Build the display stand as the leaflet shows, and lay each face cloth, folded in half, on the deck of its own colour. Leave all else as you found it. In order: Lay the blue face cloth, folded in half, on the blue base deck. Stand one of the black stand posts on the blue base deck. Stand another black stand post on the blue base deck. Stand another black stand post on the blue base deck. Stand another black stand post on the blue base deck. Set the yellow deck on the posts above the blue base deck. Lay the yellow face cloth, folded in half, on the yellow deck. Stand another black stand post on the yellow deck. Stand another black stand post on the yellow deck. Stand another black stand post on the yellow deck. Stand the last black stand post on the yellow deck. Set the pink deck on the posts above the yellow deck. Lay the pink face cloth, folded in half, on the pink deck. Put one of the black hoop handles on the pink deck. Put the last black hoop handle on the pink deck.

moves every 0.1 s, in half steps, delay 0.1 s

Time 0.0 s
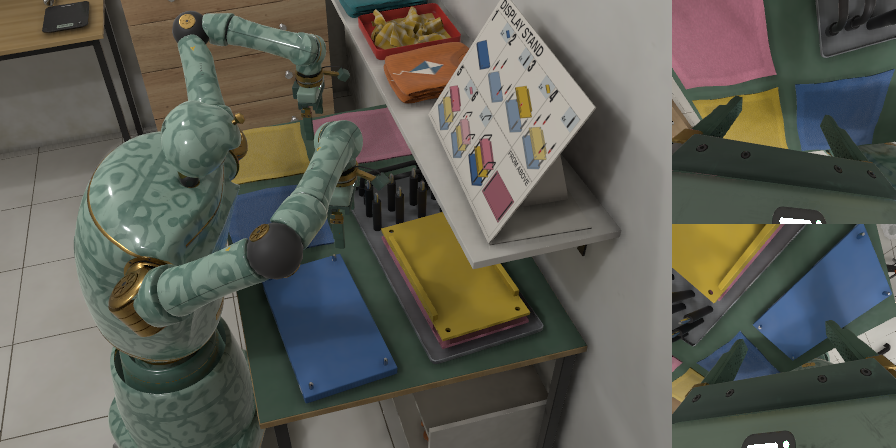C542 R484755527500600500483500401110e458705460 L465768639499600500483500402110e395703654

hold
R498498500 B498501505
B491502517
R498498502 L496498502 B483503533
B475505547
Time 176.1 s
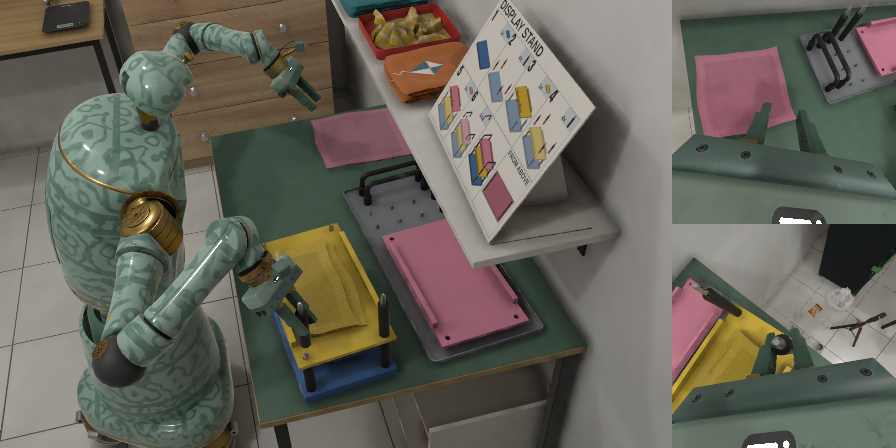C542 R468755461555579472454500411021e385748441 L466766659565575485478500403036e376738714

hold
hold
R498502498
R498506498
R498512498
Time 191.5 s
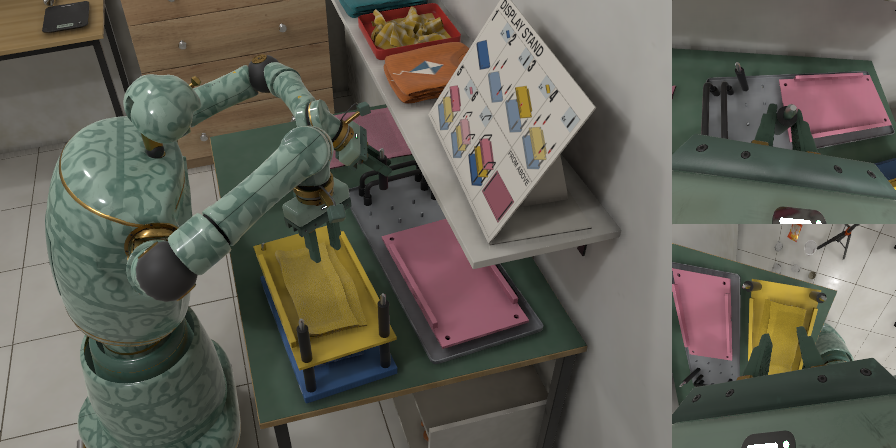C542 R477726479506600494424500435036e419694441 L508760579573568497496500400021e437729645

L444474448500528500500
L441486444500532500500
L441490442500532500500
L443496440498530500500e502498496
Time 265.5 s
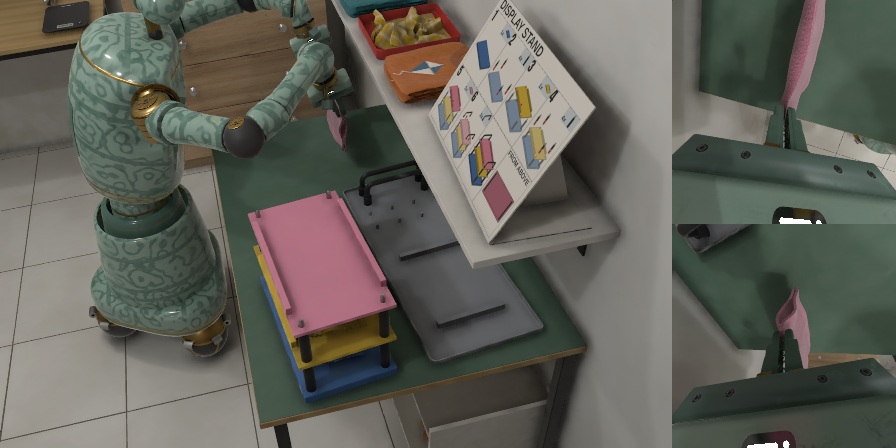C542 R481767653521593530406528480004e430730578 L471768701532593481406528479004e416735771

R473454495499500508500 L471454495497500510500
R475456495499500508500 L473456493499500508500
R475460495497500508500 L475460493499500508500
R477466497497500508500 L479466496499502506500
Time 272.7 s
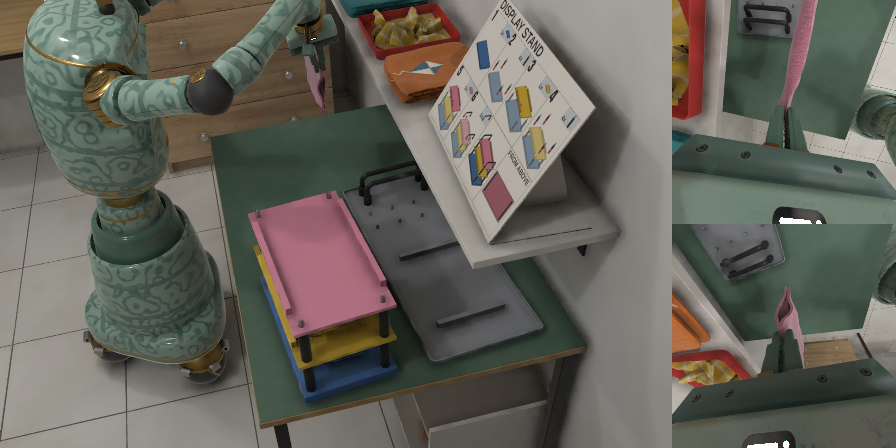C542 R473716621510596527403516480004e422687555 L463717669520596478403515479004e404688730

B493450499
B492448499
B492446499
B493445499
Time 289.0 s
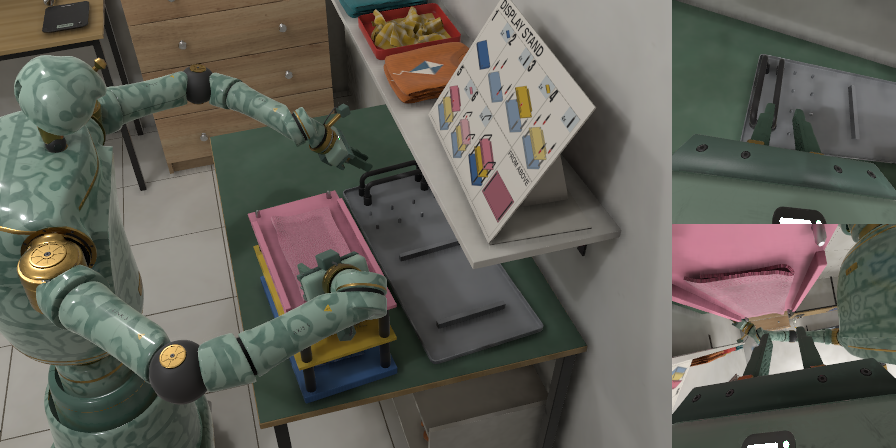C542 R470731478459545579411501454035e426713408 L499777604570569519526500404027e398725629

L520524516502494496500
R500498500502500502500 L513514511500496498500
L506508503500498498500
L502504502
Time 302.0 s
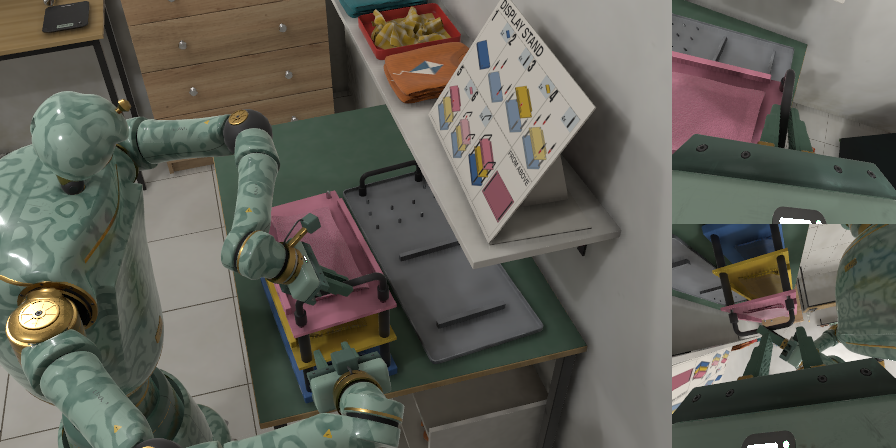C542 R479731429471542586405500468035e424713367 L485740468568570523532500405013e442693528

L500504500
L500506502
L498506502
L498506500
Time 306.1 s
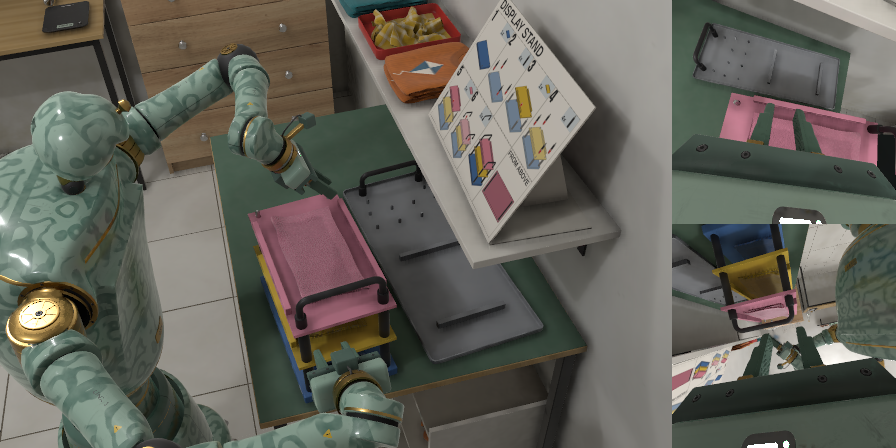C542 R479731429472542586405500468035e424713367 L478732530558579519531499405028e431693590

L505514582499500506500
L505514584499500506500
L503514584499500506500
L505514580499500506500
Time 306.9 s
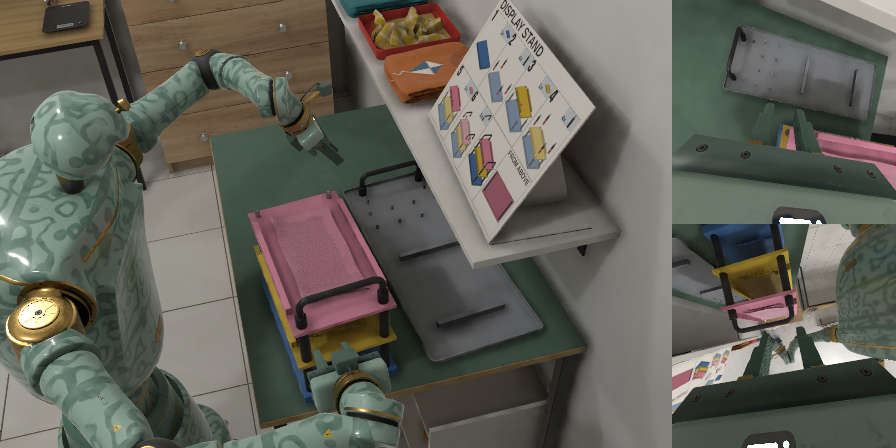C542 R479731429472542586405500468035e424713368 L482740565551584516532499405028e410706613

L516534569498500504500
L516534569498502504500
L516534567498500504500
L516534567500500504500
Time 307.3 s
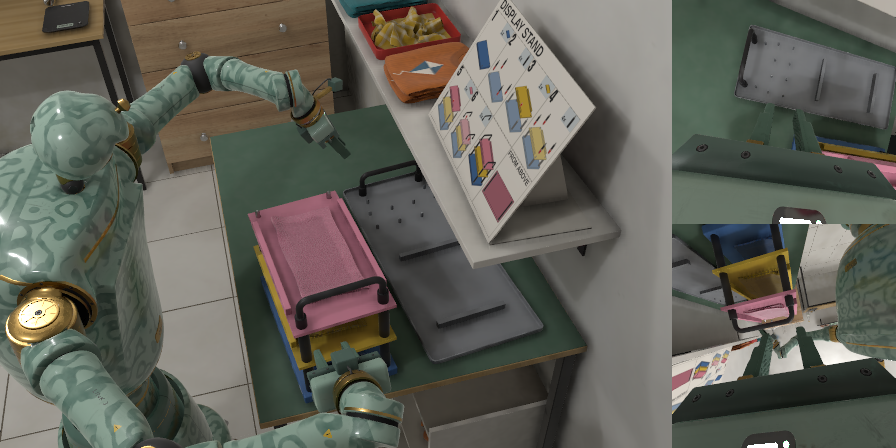C542 R479731429472542586405500468035e424713368 L486747581548586515531499405028e403711617

L516536567500500504500
L516536567498500504500
L519536560
L522538552
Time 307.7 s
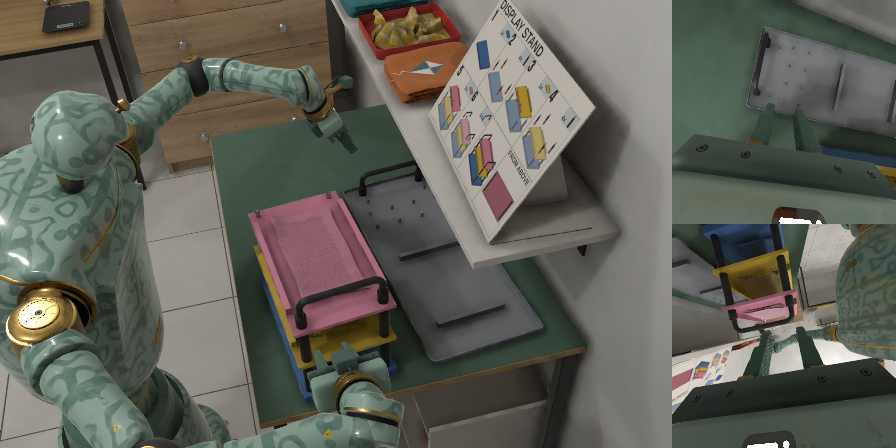C542 R479731429472542586405500468035e424713368 L489756596545588514531499405028e399714618

L525542541500500500500
L528544537
L530544535
L530546535
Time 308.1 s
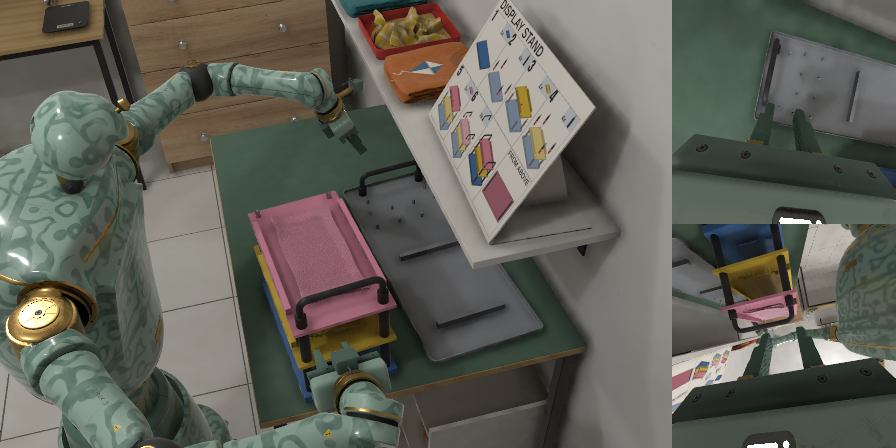C542 R479731429472542586405500468035e424713367 L494764606544589514531499405028e401717618

L530544533
L528542531
L523538528
L521530522
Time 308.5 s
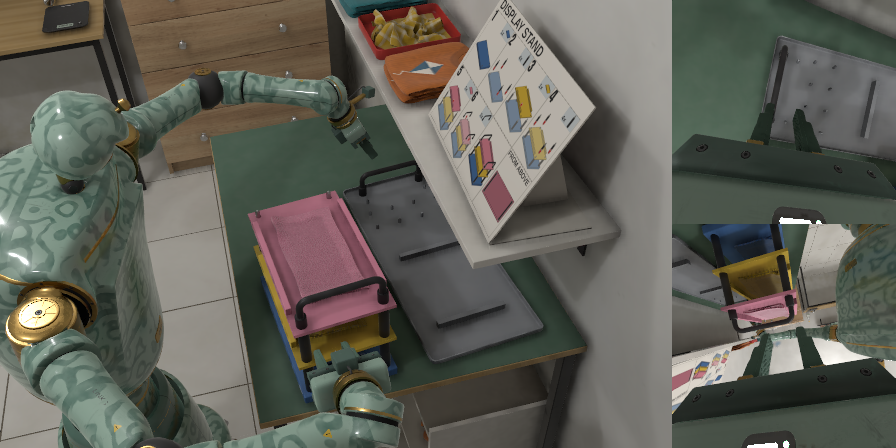C542 R479731429472542586405500468035e424713368 L502775615545588514531499405028e405721615

L516522516500500500500
L507512507
hold
hold
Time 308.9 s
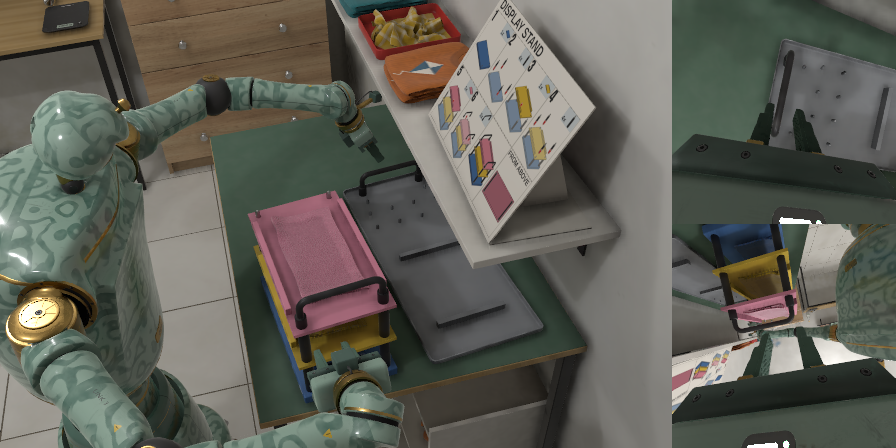C542 R479731429472542586405500468035e424713368 L505781619544589514531500405028e409723612

L500498500
hold
hold
L500500502
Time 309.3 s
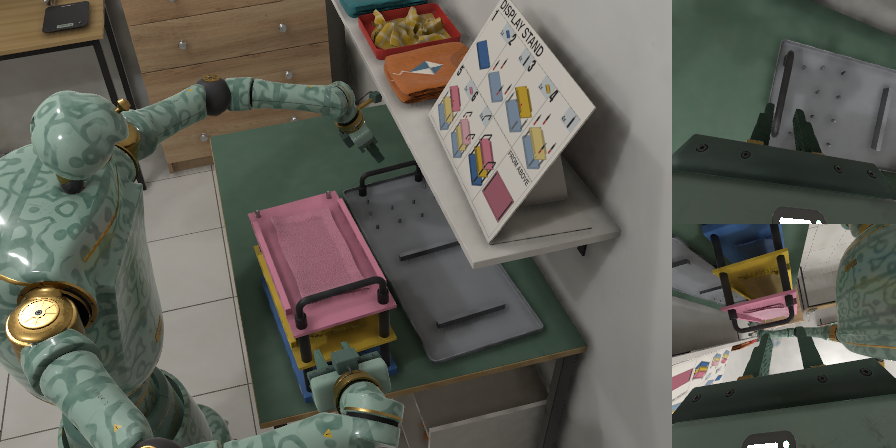C542 R479731429471542586405500468035e424713368 L505781618545588514531500405028e409723612

L502504504
L502504504
hold
hold
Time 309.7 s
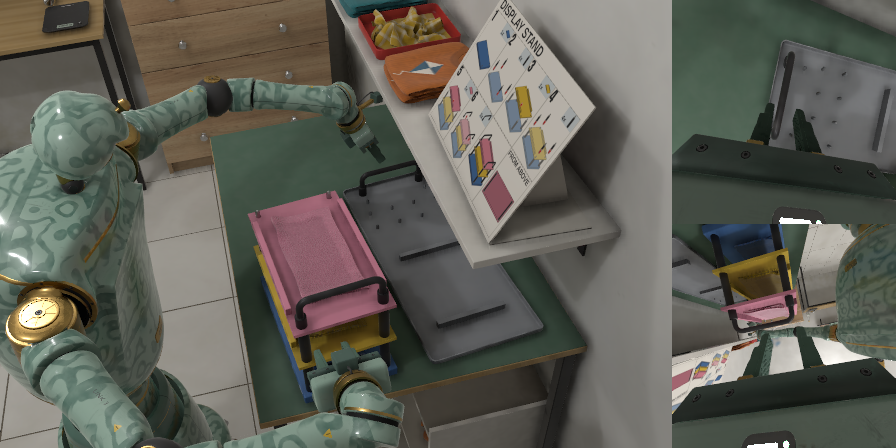C542 R479731429471542586405500468035e424713368 L506782619545588514531500405028e410724612

L500502500
L504510502
L511520505
L515526504
L515528504
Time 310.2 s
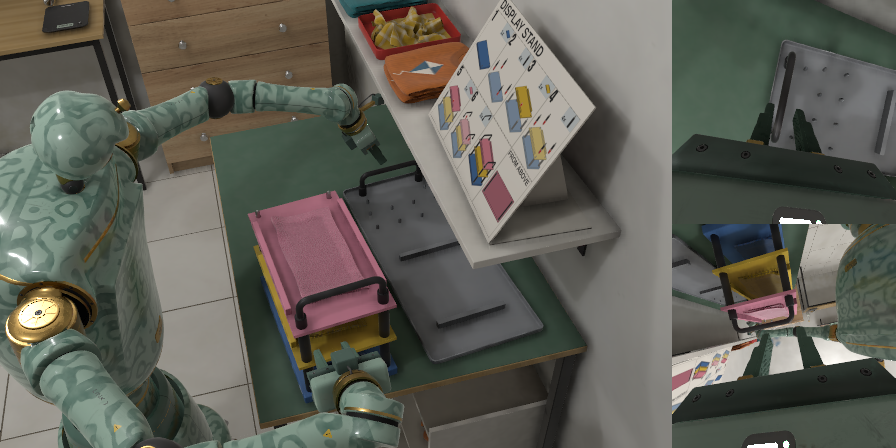C542 R479731429472542586405500468035e424713368 L507784620545588514531500405028e411725611

L517530506
L517530506
L517530506
L515530506500500500500
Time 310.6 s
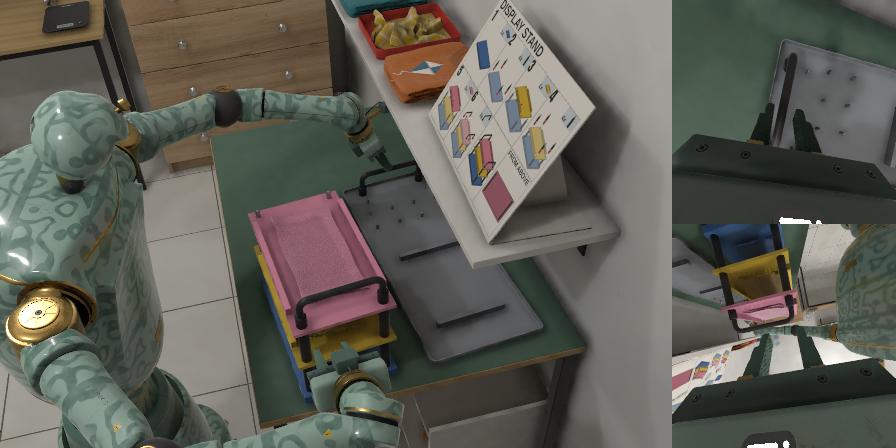C542 R479731429472542586405500468035e424713368 L511790621544588514531500405028e416728606

L515526504
L510520503
L508516503
L504510504
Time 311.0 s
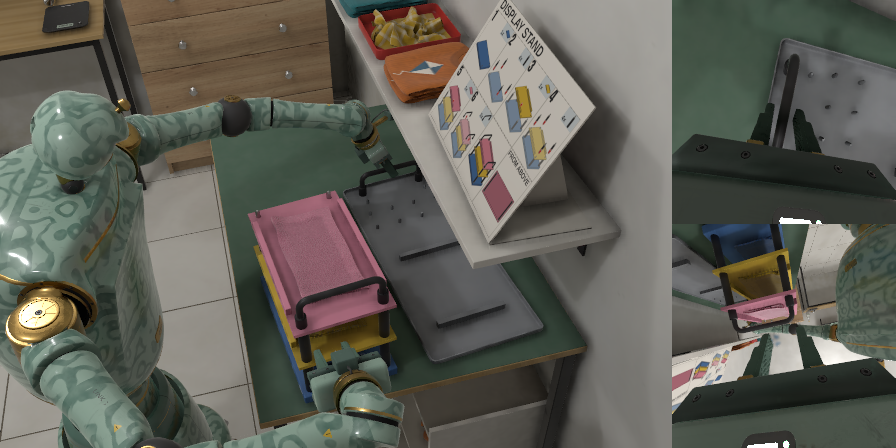C542 R479731429472542586405500468035e424713368 L514797622544589514531499405028e421732601

L504506502
hold
hold
hold
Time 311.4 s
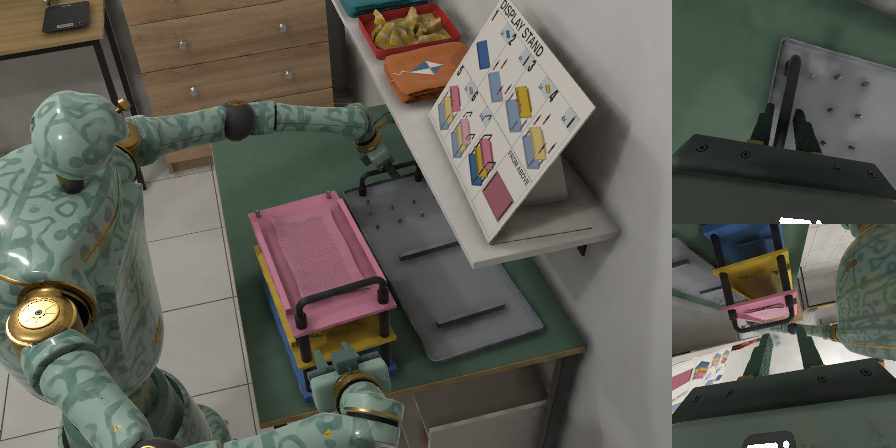C542 R479731429472542586405500468035e424713368 L515799623544588514531500405028e423733598

L498498500500500500472
hold
hold
hold
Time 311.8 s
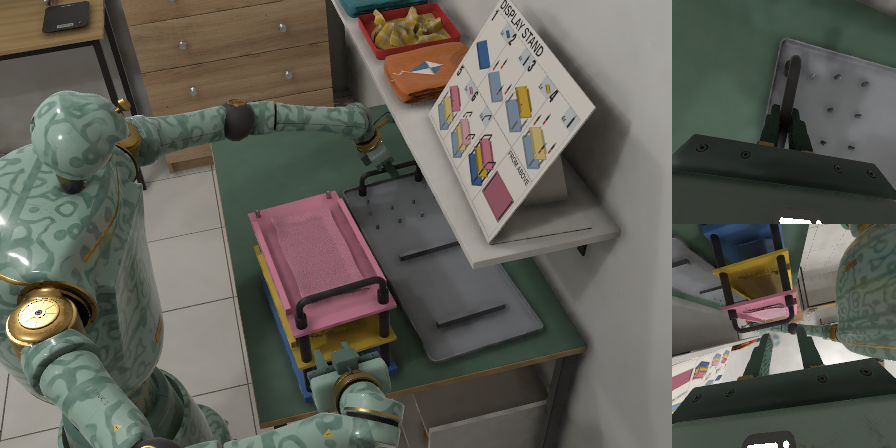C542 R479731429471542586405500468035e424713368 L515799623544588514531500405013e423732599

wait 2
L500496500
L498490500
L498482498
L494478499
L487474493e481482526
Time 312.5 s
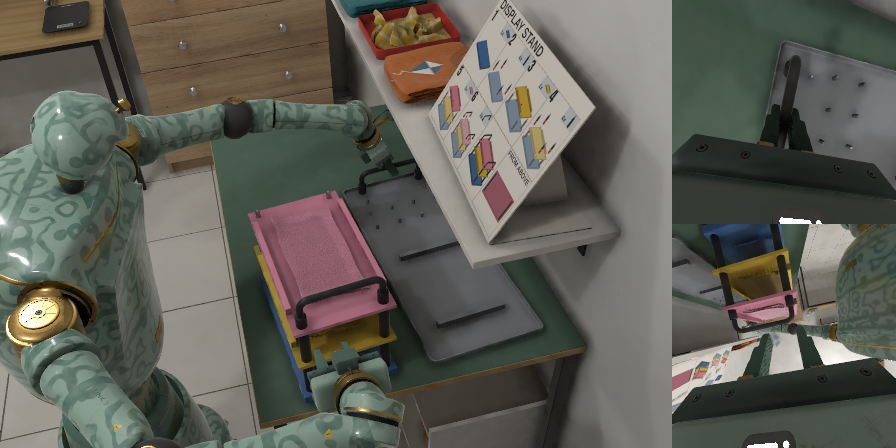C542 R479731429471542586405500468035e424713368 L515797622544588514531500405013e422732600

L479472490e472478535
L468472485
L462470482
L458464481
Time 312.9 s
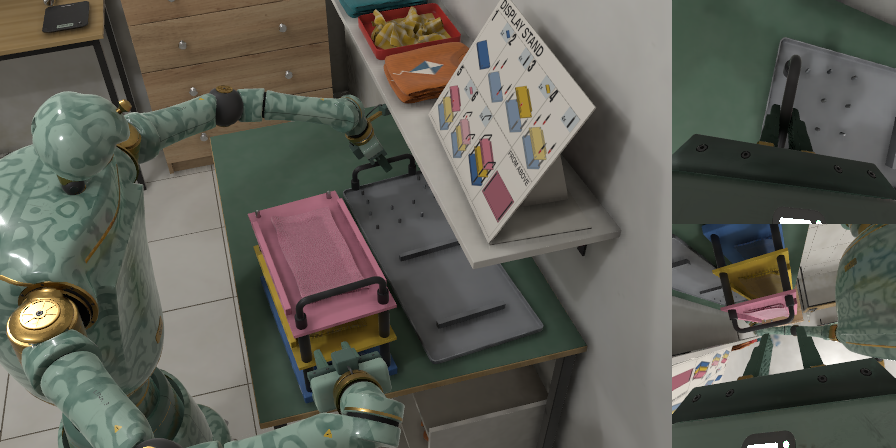C542 R479731429471542586405500468035e424714367 L510791620545588514531500405013e416728607

L459460478
L459456476
L459452474
L459448474
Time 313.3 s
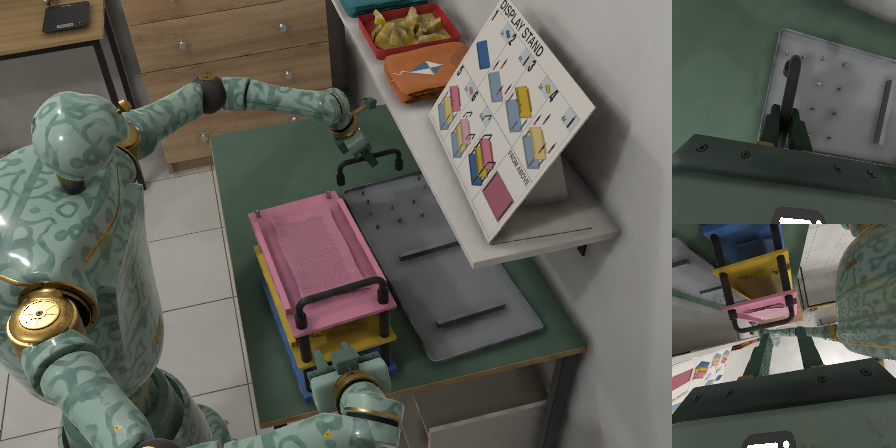C542 R479731429471542586405500468035e424714367 L502783615545588514531500405013e406723614

L459448474
L459448474
L461448472
L462450468
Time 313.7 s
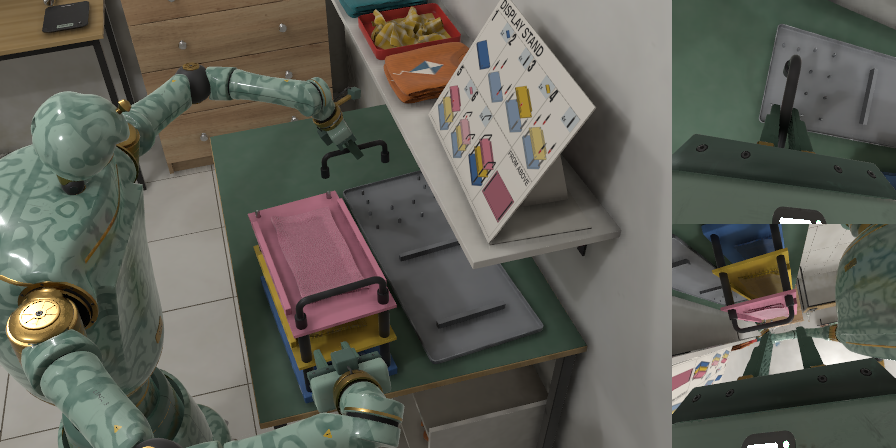C542 R479731429471542586405500468035e424714367 L492771609545588514531499405013e398718619

L464448466
L467446461
L469446457
L471448453
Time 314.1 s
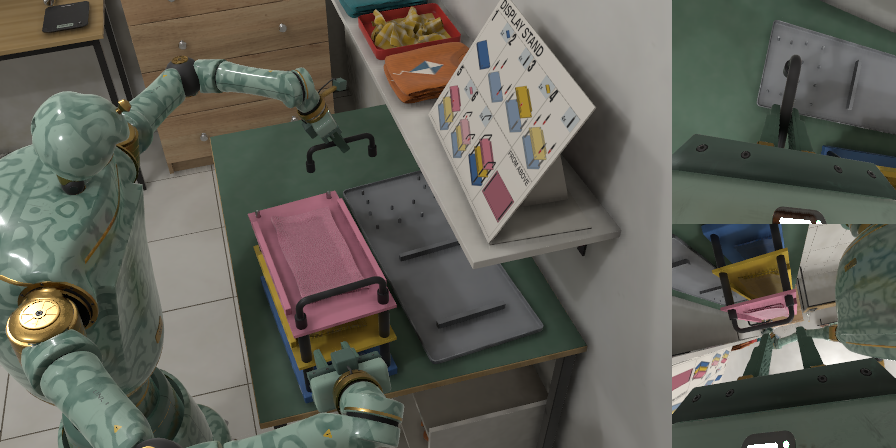C542 R479731429471542586405500468035e424714367 L484759601544589514531499405013e393715621

L471448453500500500500
L471448455
L471448455
L472450451
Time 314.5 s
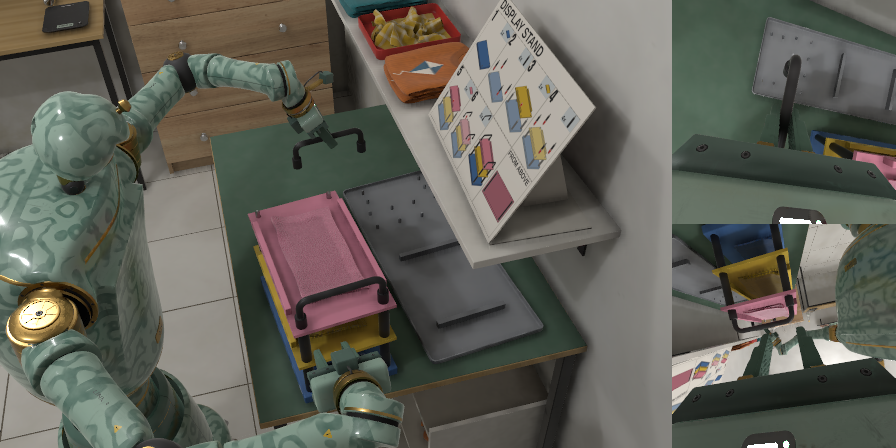C542 R479731429471542586405500468035e424714367 L478750592545588514531499405013e392712621

L472452449
L474458447500500500500
L473466443e525478489
L475476438
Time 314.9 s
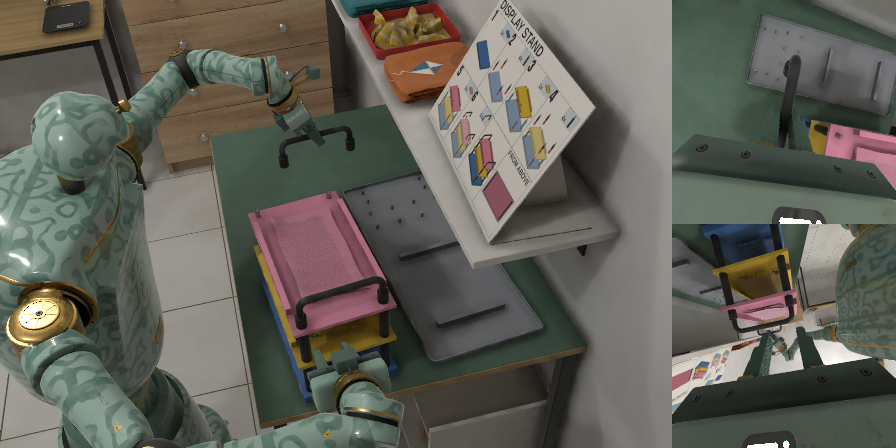C542 R479731429471542586405500468035e424714367 L471739579544588514531499405013e395709620

L475480436
L475482436
L475482436
L477484438
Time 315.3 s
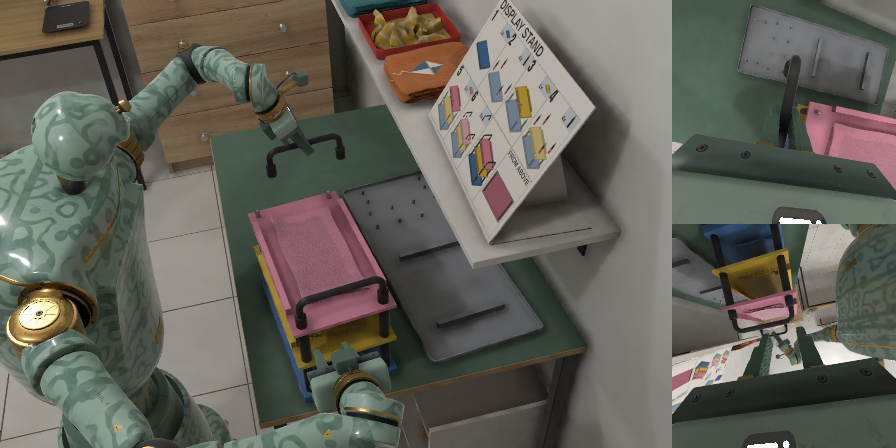C542 R479731429471542586405500468035e424714367 L465735566544589514531499405013e402705617

L477486440500498500500
L482492446
L484500451
L487504459
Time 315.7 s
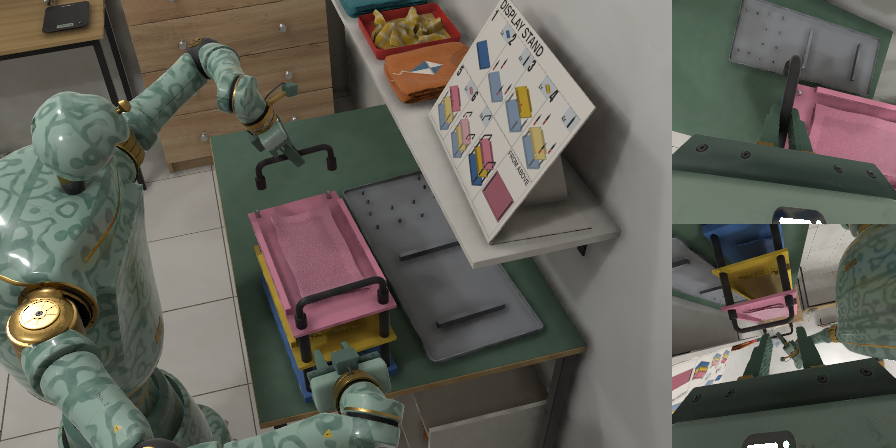C542 R479731429471542586405500468035e424714367 L461733553544589515532500405013e410699612

L492502467
L493502475
L494502481
L494500487
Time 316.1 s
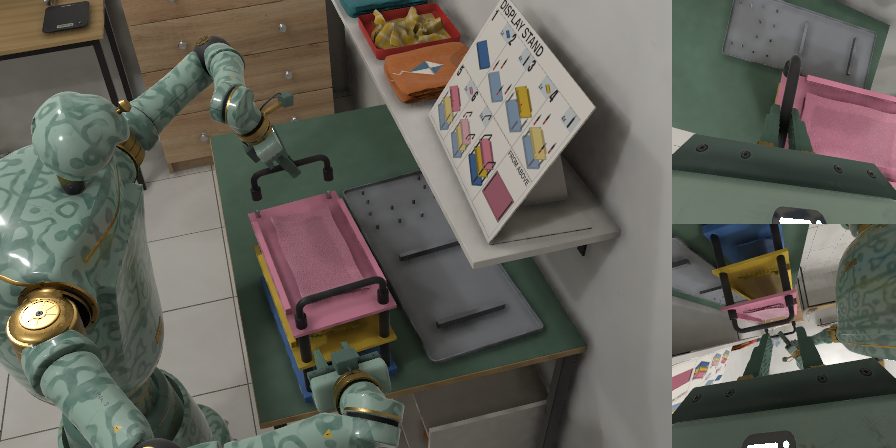C542 R479731429471542586405500468035e424714367 L459734547544589515532500405013e415696607

L497500492
L498500496
hold
hold
hold
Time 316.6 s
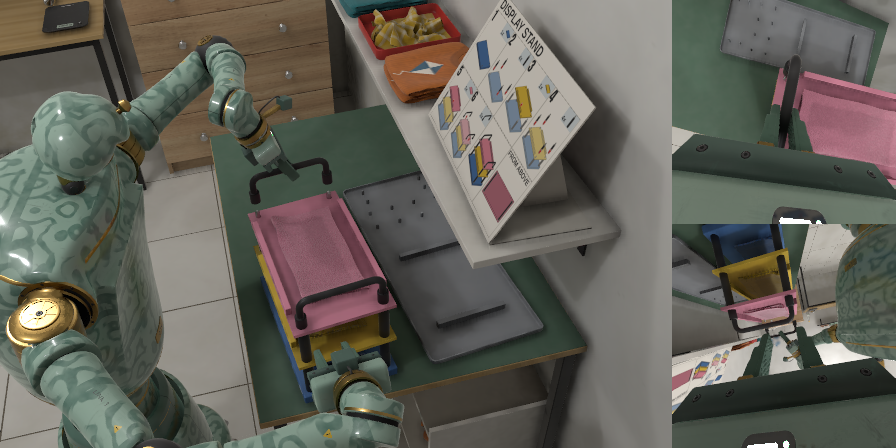C542 R479731429471542586405500468035e424714367 L459734545544589514532500405013e417695606

L500502500
L500508500
L498514500
L498516502
L498516500
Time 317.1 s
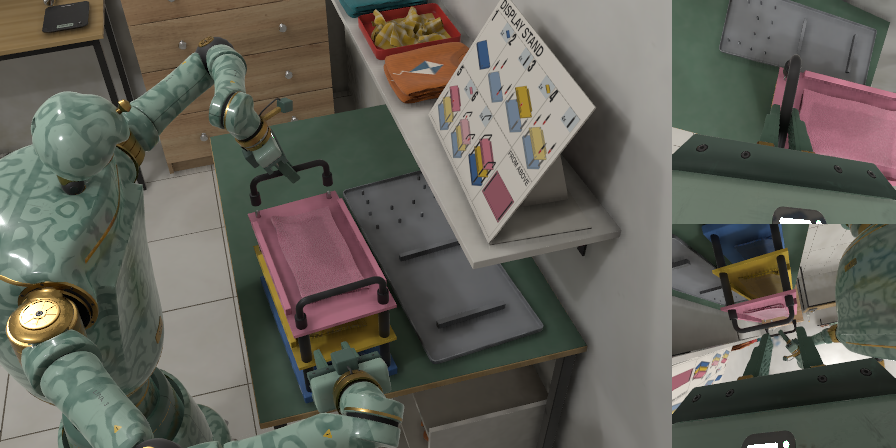C542 R479731429471542586405500468035e424714367 L459736545544589514532500405013e417696606

L498514500498502502500
L500510500
L500506500500500500500
hold
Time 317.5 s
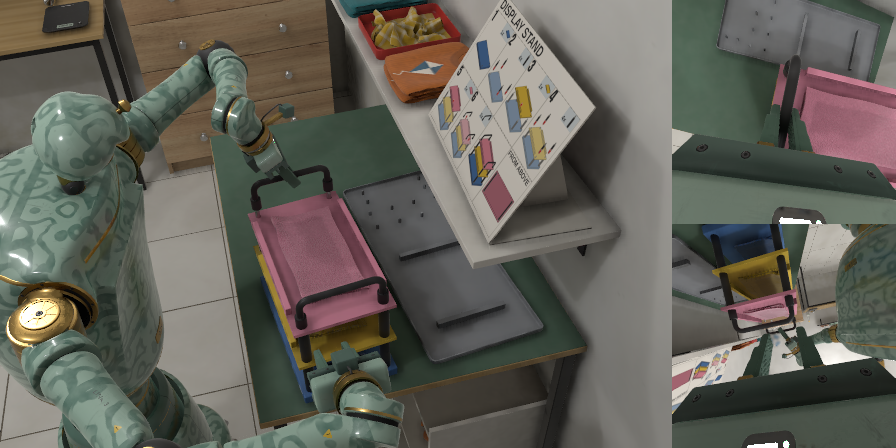C542 R479731429472542586405500468035e424714367 L459739545543589513531499405013e417699607

hold
hold
L498500500
L498502500
L498504500
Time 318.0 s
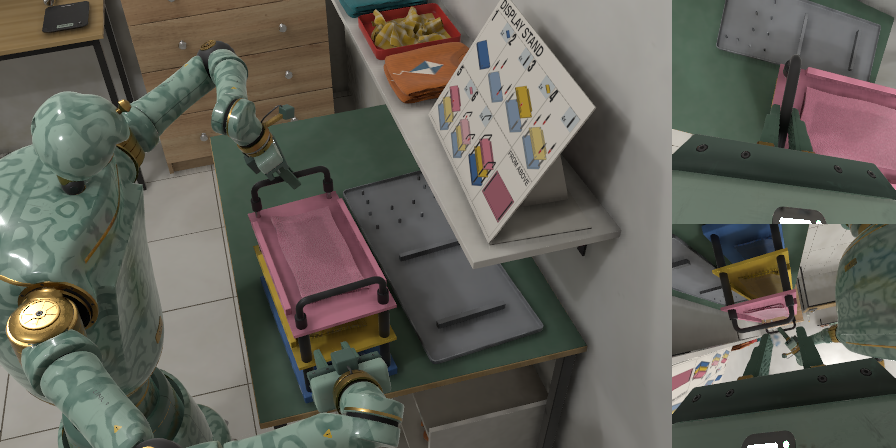C542 R479731429471542586405500468035e424714367 L459740545543589514531499405013e417699607

L498506500
L498506500
L498506500
L498506500
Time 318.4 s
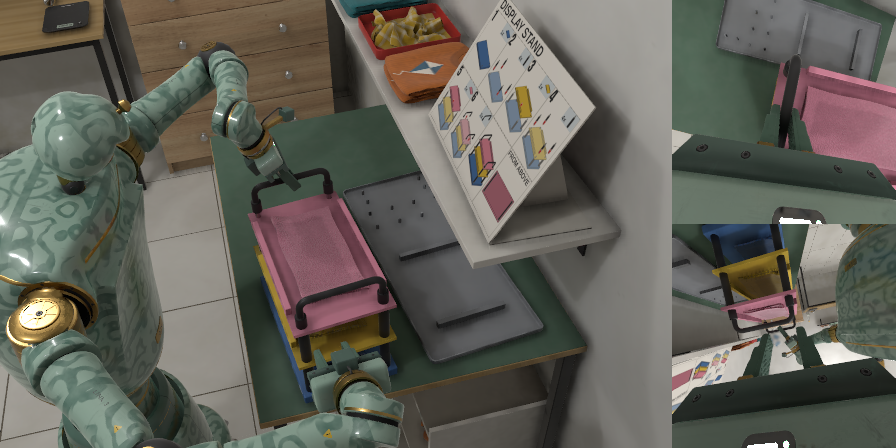C542 R479731429471542586405500468035e424714367 L459741545543589514531499405013e417699607

L498506500
hold
L498502500
hold
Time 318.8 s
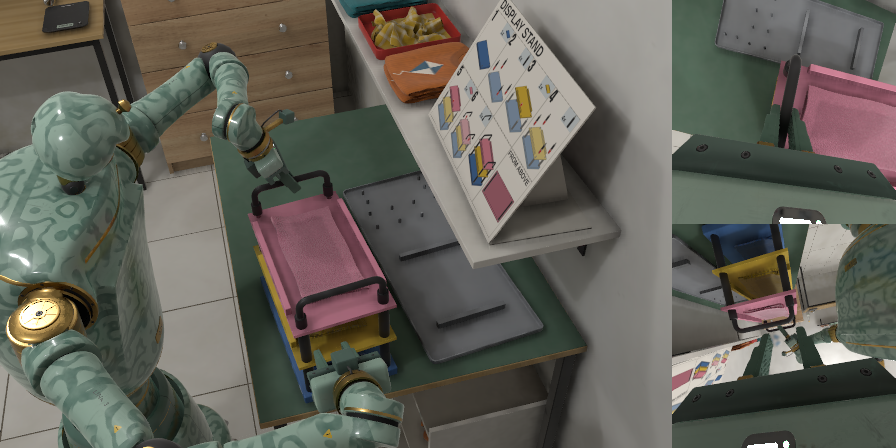C542 R479731429471542586405500468035e424714367 L459742545543589514532499405013e417700607

hold
hold
L500500500
L500504500
L500506500
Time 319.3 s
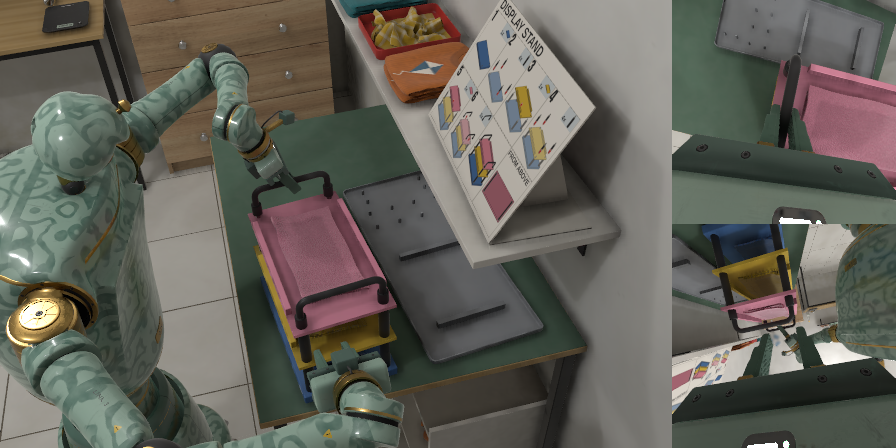C542 R479731429471542586405500468035e424714367 L459743545543589514532499405013e417701607

L498506500
L498506500
L500508500
L500506500
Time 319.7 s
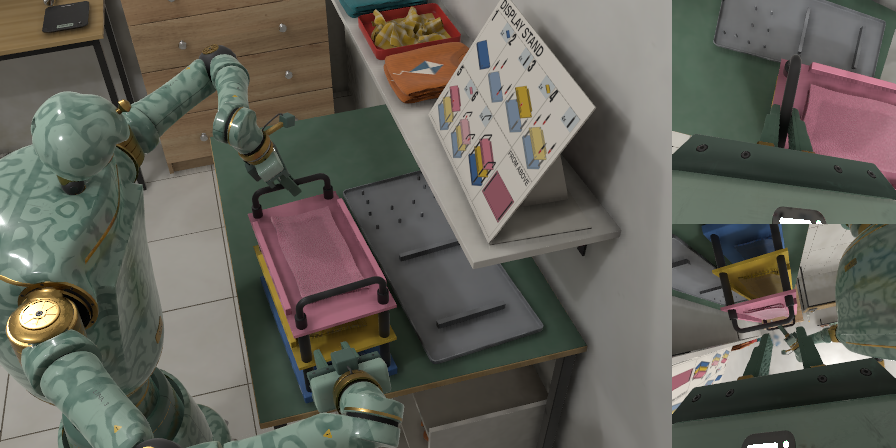C542 R479731429471542586405500468035e424714367 L459744545543589514532499405013e417702607

L500502500
hold
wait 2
L498498500500500500514
hold
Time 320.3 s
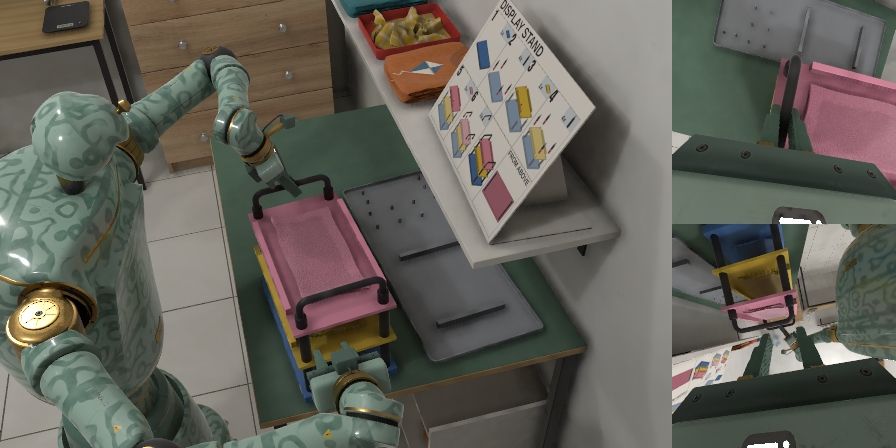C542 R479731429472542586405500468035e424714367 L459745545543589514532499405015e417702607

hold
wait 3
R498498500500500500503 L498494500
R498498498500500500505 L498486498
R498500496 L496476498
